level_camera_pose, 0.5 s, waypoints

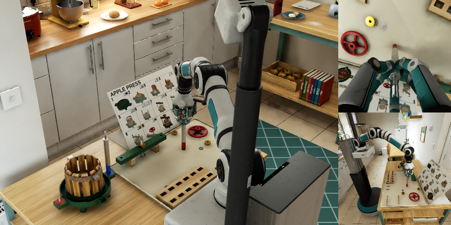R 66 1080 1707, 0 100 0, -98 0 -19, 15, tips 0 -14 147, 14 -5 147, 9 13 146, -10 13 147, -14 -5 146. Base. Camera 1251, 0 52 85, 100 0 0
R516770677500600500402500481015t500500500i500500500m500500500r500500500l500500500 B500500500

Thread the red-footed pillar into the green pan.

R516758676500600500402500481000t500516490i477507485m487481486r515481485l520507486
